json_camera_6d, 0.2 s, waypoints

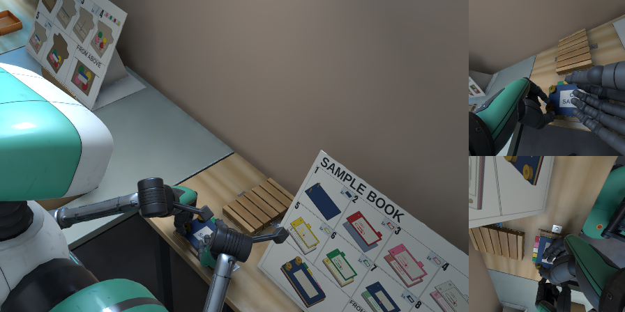R -34 162 1205, -24 -44 87, 3 89 46, 17, tips 15 31 125, 21 63 125, 4 64 126, -12 63 121, -28 65 110. L -110 156 1245, -2 72 69, -33 65 -69, 8, tips 15 -30 124, 15 -63 125, 7 -43 72, -10 -40 64, -21 -39 58. Base. Camera 1000, 4 -73 -68
{"right": {"position": [-0.034, 0.162, 1.205], "rotation": [0.971, -0.137, 0.194, 0.033, 0.886, 0.462], "gripper": 0.017, "thumb": [0.015, 0.031, 0.125], "index": [0.021, 0.063, 0.125], "middle": [0.004, 0.064, 0.126], "ring": [-0.012, 0.063, 0.121], "little": [-0.028, 0.065, 0.110]}, "left": {"position": [-0.110, 0.156, 1.245], "rotation": [0.945, 0.237, -0.227, -0.328, 0.647, -0.688], "gripper": 0.008, "thumb": [0.015, -0.030, 0.124], "index": [0.015, -0.063, 0.125], "middle": [0.007, -0.043, 0.072], "ring": [-0.010, -0.040, 0.064], "little": [-0.021, -0.039, 0.058]}, "base": [0.000, 0.000, 0.000]}

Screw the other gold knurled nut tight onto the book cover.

{"right": {"position": [-0.034, 0.163, 1.207], "rotation": [0.972, -0.139, 0.192, 0.031, 0.879, 0.476], "gripper": 0.018, "thumb": [0.015, 0.031, 0.125], "index": [0.021, 0.063, 0.125], "middle": [0.004, 0.067, 0.126], "ring": [-0.012, 0.063, 0.121], "little": [-0.028, 0.065, 0.110]}, "left": {"position": [-0.110, 0.156, 1.245], "rotation": [0.996, -0.034, 0.083, 0.084, 0.693, -0.716], "gripper": 0.004, "thumb": [0.015, -0.034, 0.124], "index": [0.015, -0.061, 0.125], "middle": [0.007, -0.044, 0.074], "ring": [-0.010, -0.040, 0.066], "little": [-0.021, -0.039, 0.060]}, "base": [0.000, 0.001, -0.001]}
